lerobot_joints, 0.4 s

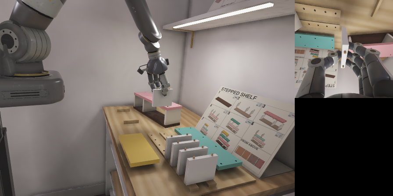R joints 36 29 45 117 -56 33 -52, 624 17 237, 34 0 -94, 8 100 3, 8, tips 0 -17 175, 30 14 178, 0 14 178, -30 14 178. Torso joints 860. Base. Camera 122 -715 419, 48 84 -25, 88 -48 6
{"j1.pos": 35.6, "j2.pos": 29.5, "j3.pos": 44.9, "j4.pos": 116.8, "j5.pos": -56.1, "j6.pos": 33.3, "j7.pos": -52.2, "grip.pos": 5, "thumb_x.pos": 0.0, "thumb_y.pos": -17.0, "thumb_z.pos": 174.8, "index_x.pos": 30.3, "index_y.pos": 13.8, "index_z.pos": 178.1, "middle_x.pos": 0.0, "middle_y.pos": 13.9, "middle_z.pos": 177.9, "ring_x.pos": -30.3, "ring_y.pos": 13.9, "ring_z.pos": 178.1, "t1.pos": 860.4, "forward.pos": 0.0, "left.pos": 0.0, "turn_left.pos": 0.0}

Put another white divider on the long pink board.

{"j1.pos": 22.7, "j2.pos": 32.7, "j3.pos": 43.0, "j4.pos": 109.5, "j5.pos": -58.5, "j6.pos": 38.9, "j7.pos": -47.3, "grip.pos": 0, "thumb_x.pos": 0.0, "thumb_y.pos": 9.7, "thumb_z.pos": 161.3, "index_x.pos": 30.3, "index_y.pos": -1.7, "index_z.pos": 171.6, "middle_x.pos": 0.0, "middle_y.pos": -0.5, "middle_z.pos": 172.3, "ring_x.pos": -30.3, "ring_y.pos": -0.9, "ring_z.pos": 172.0, "t1.pos": 860.4, "forward.pos": -0.1, "left.pos": 0.0, "turn_left.pos": 0.0}
